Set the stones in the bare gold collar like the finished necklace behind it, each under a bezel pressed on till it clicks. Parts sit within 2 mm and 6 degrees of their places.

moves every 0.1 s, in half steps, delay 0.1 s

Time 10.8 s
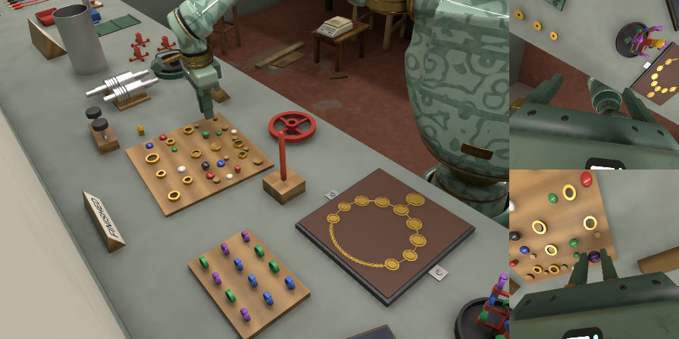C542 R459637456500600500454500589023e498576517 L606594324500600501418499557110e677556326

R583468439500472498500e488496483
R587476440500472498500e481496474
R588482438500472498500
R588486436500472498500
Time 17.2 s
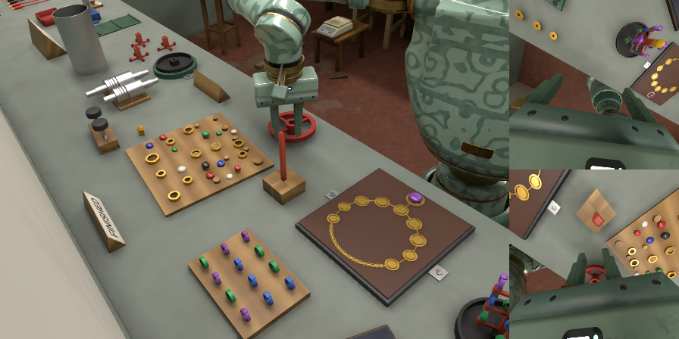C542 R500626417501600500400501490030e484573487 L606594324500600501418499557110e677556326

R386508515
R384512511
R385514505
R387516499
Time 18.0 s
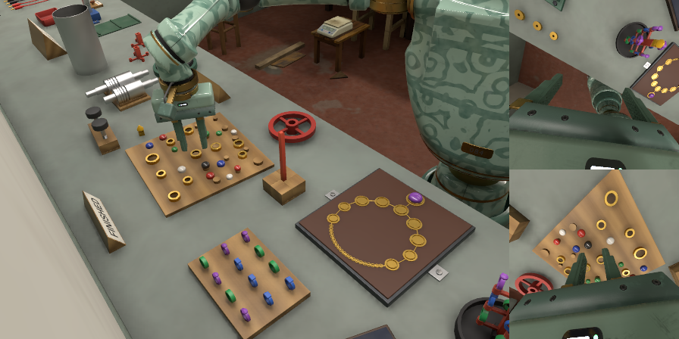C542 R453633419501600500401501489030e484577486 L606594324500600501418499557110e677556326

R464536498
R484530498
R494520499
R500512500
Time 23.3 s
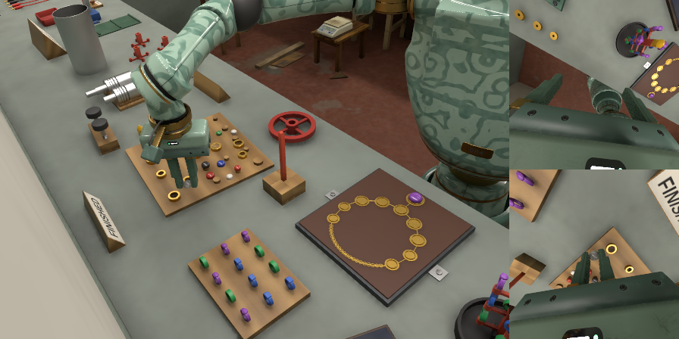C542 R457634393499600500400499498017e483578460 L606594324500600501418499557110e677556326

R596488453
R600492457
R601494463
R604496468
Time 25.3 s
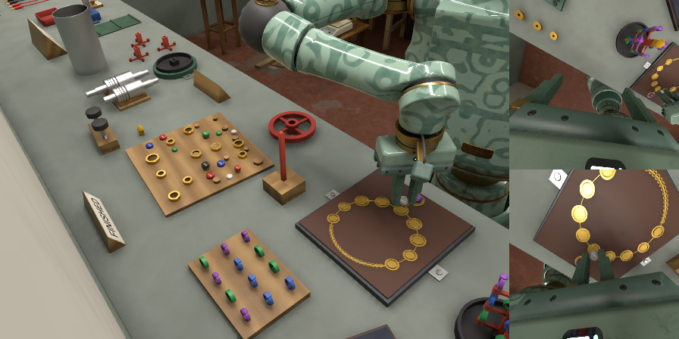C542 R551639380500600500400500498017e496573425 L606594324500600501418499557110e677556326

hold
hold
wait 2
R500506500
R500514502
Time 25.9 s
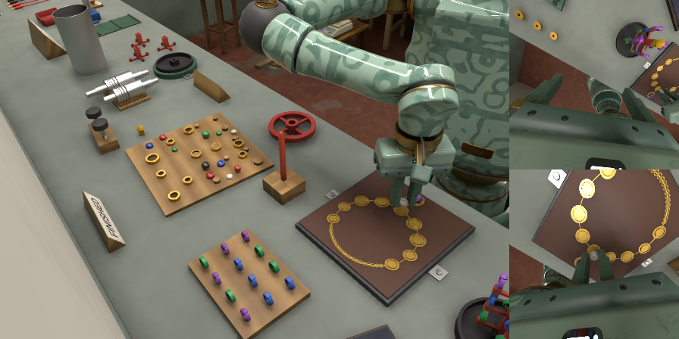C542 R551640380500600500400500498017e496574425 L606594324500600501418499557110e677556326

R500516502
R500512502
R502508500
R502506500
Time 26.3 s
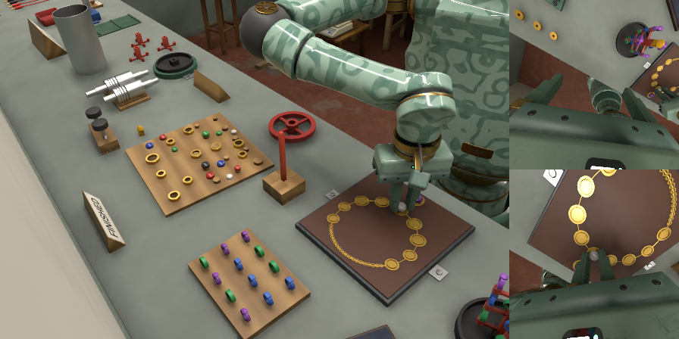C542 R551643380500600500400500498017e496576425 L606594324500600501418499557110e677556326

hold
hold
hold
R500500502500500500510
R500500502500500500508
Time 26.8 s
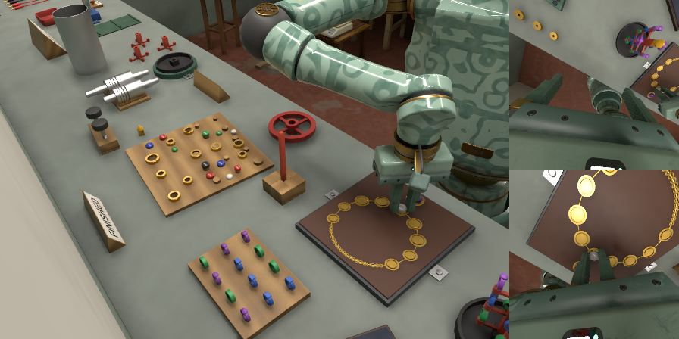C542 R551643380500600500400500498017e496576425 L606594324500600501418499557110e677556326

hold
R500498500
R500492500
R502480500
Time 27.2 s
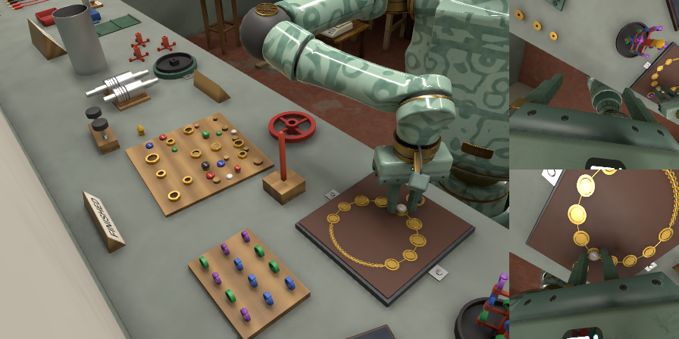C542 R551643380500600500400500498025e496577425 L606594324500600501418499557110e677556326

R494466501500498500500
R480452500500496500500
R456446497500492500500
R428446494500488500500
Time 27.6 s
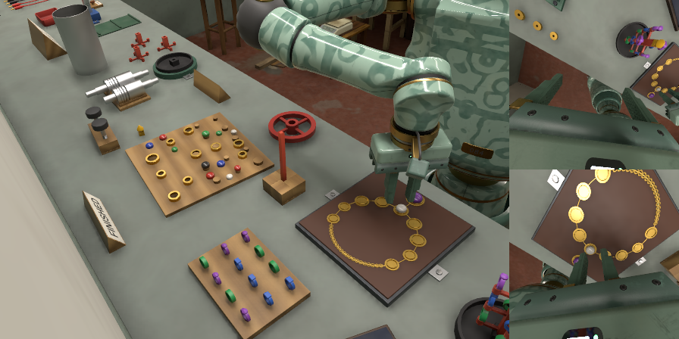C542 R546634380500600500400500495025e494570428 L606594324500600501418499557110e677556326

R408454494500486500500
R400464495500486500500
R398472498500486500500
R395478502500486500500
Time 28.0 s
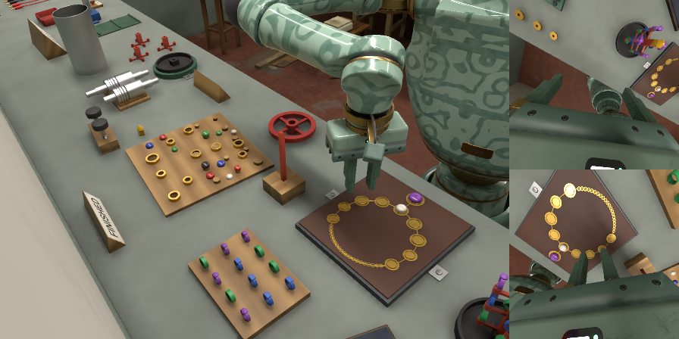C542 R528627378500600500401500485025e489568437 L606594324500600501418499557110e677556326

R394484510500486502500
R395490518500486502500
R398494527500486502500
R401500537500486502500
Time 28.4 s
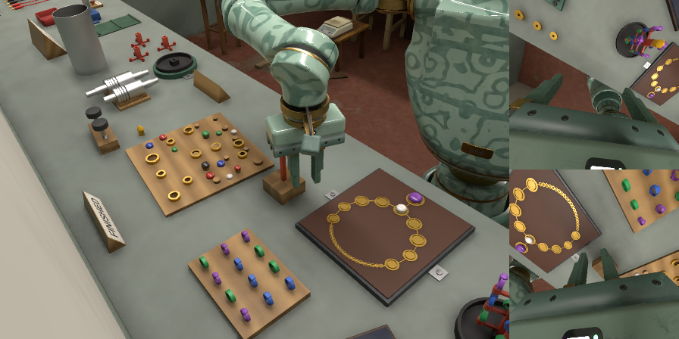C542 R506623381501600500403501475025e485569448 L606594324500600501418499557110e677556326

R404504545500486502500
R408506552500486500500
R413510558500486500500
R418516565502486502500
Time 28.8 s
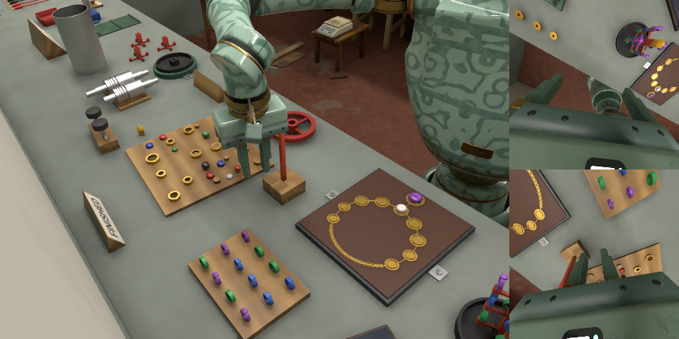C542 R483625392501600500407501464025e482573464 L606594324500600501418499557110e677556326

R422522570502488502500
R426530570500486500500
R434538567500486500500
R445544558500486502500
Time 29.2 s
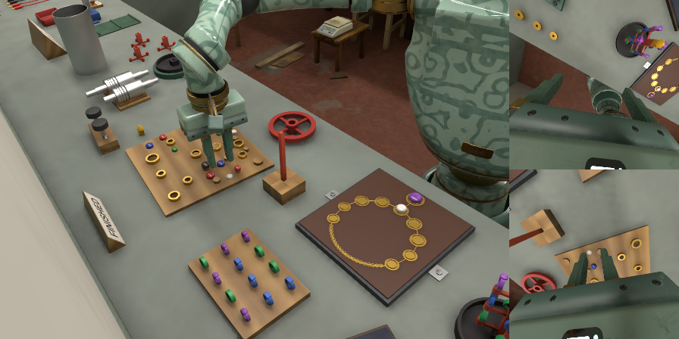C542 R469630405501600500410501455025e482576474 L606594324500600501418499557110e677556326

R461546542500488502500
R479540522500490502500
R493530507500494500500
R500520502
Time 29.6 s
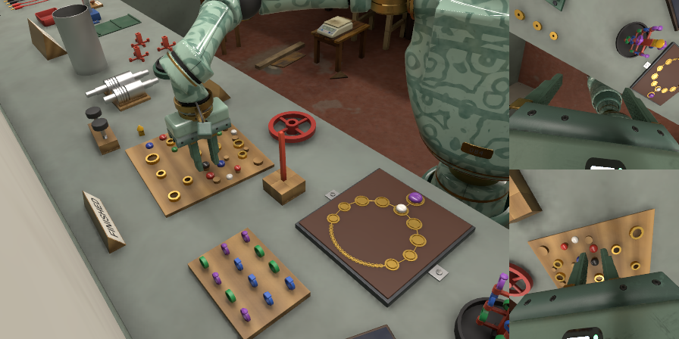C542 R462639412500600500415500448025e483580481 L606594324500600501418499557110e677556326

R502510500
R502504500
hold
hold
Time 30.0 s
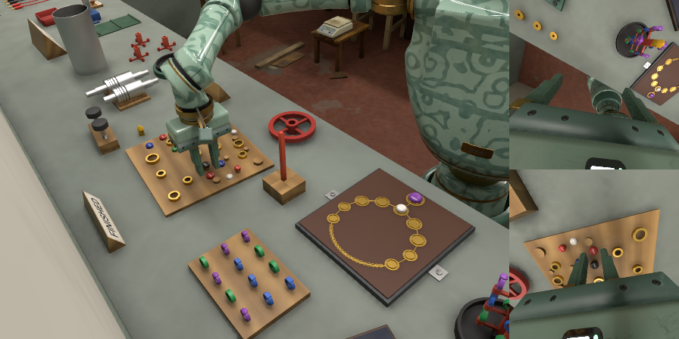C542 R462642412500600500415500448025e483581481 L606594324500600501418499557110e677556326

hold
R502508500
R504516498
R504518498
R502514500
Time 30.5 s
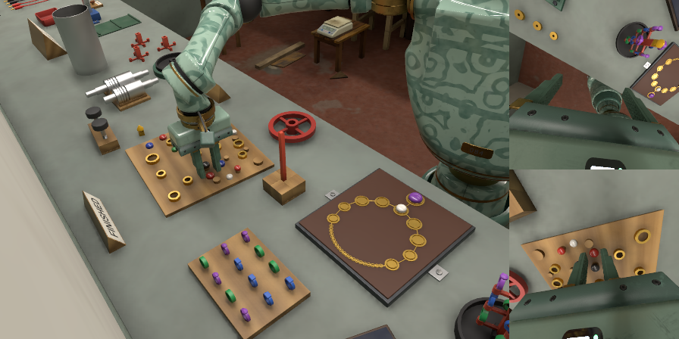C542 R462644412500600500415500448025e483582481 L606594324500600501418499557110e677556326

R500508502
R500504500
R500502500
hold
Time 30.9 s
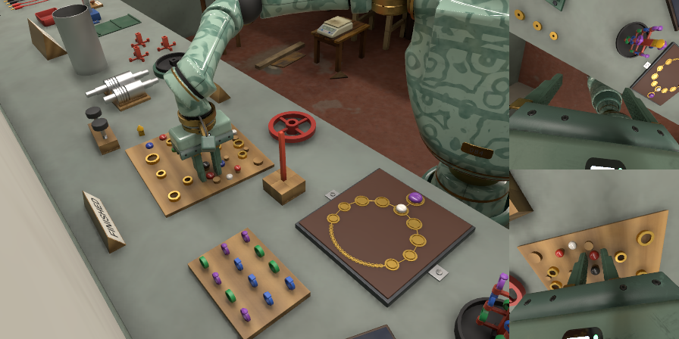C542 R462646412500600500415500448025e483582480 L606594324500600501418499557110e677556326

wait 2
R502500500500498502488
hold
R500498502500500500500
R500498502500500500493
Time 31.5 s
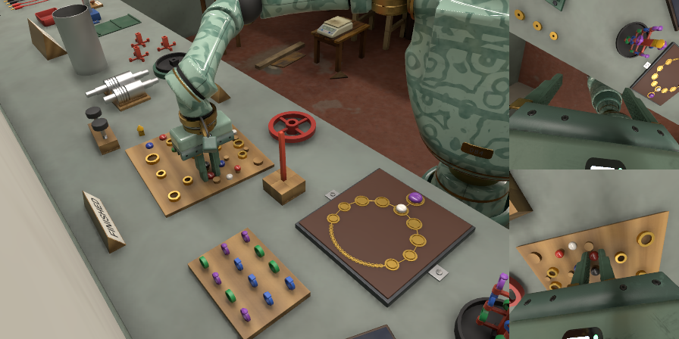C542 R462646412500600500415500447017e483582481 L606594324500600501418499557110e677556326

R500492500500500500500
R502482500500500500504
R504464496500502500500
R509448491500504500500
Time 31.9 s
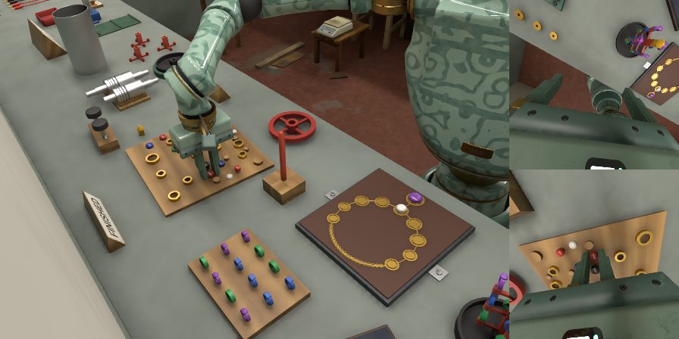C542 R462644412500600500415500447016e483581481 L606594324500600501418499557110e677556326

R523436474500506500500
R544430453500508500500
R560438434500510500500
R569454425500512498500
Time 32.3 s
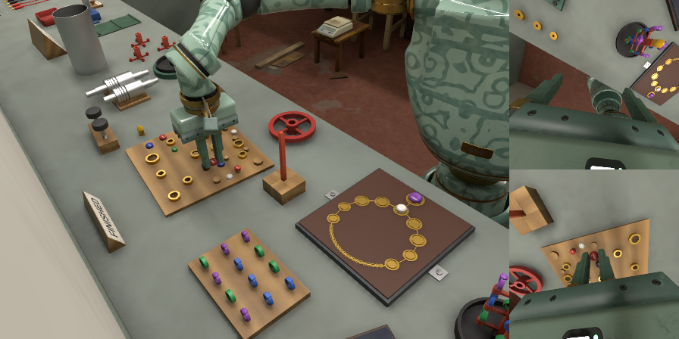C542 R467632406500600500413499451016e483578477 L606594324500600501418499557110e677556326

R577474424500510498500
R583488425500510500500
R589496428500510500500
R594498434500510500500
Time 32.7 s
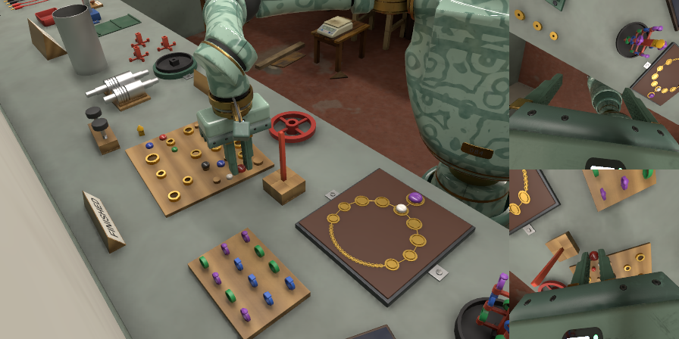C542 R483625390500600500409500458016e482575462 L606594324500600501418499557110e677556326

R599498441498510500500
R602500449498510500500
R605500460500510498500
R608504468500510498500
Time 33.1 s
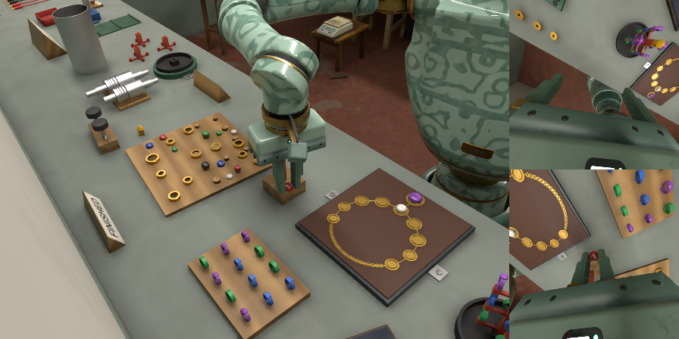C542 R504625377499600500406499465016e485573447 L606594324500600501418499557110e677556326

R611508476498510500500
R612510485498510500500
R614512491500510498500
R613520495500512498500
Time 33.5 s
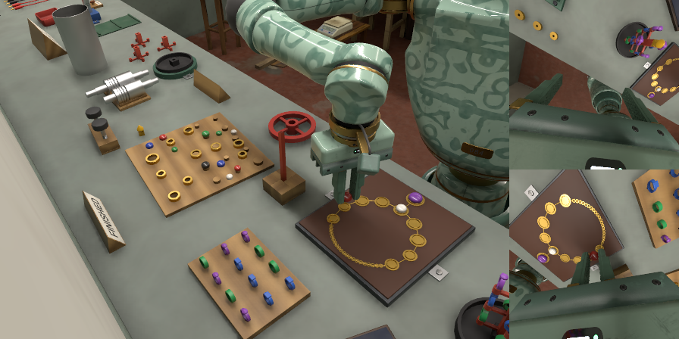C542 R528627372499600500404499472016e490570434 L606594324500600501418499557110e677556326

R605526498500510500500
R591532500500510500500
R566534502498510498500
R536534502498508498500
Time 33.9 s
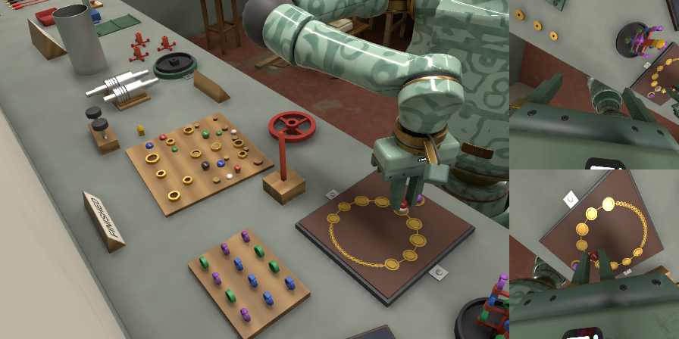C542 R550632371499600500402499480016e498570421 L606594324500600501418499557110e677556326

R514528502
R504520502500502500500
R500510502
hold
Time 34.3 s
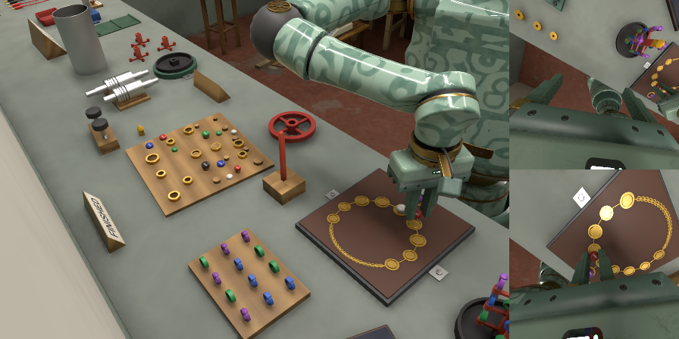C542 R555639372500600500401500484016e500574419 L606594324500600501418499557110e677556326

R500500500
R500500500
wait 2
R500506502
R500514500
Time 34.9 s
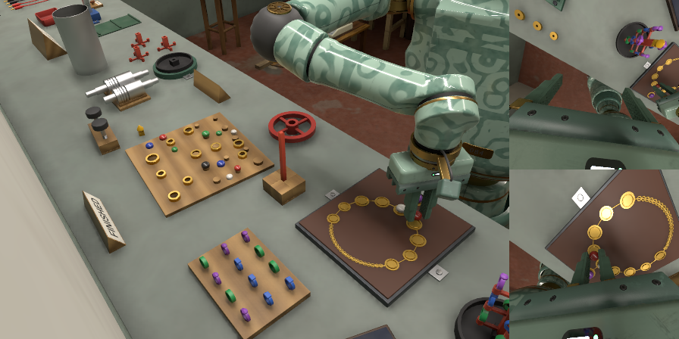C542 R554639372500600500401500484016e500574419 L606594324500600501418499557110e677556326

R500516500
R502514500
R502510502
R500506502
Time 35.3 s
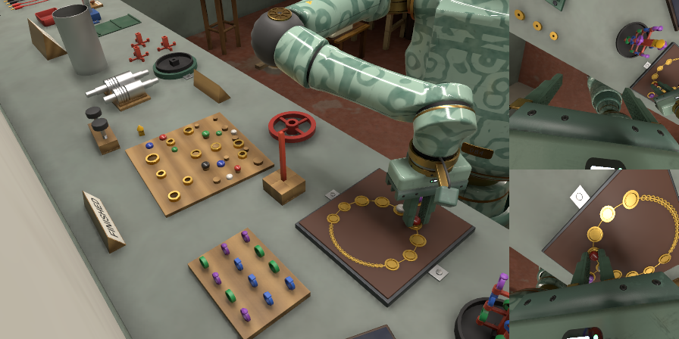C542 R555643372500600500401500484016e501577418 L606594324500600501418499557110e677556326

hold
R500500500
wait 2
R500500502500500500510
R500498502500500500508
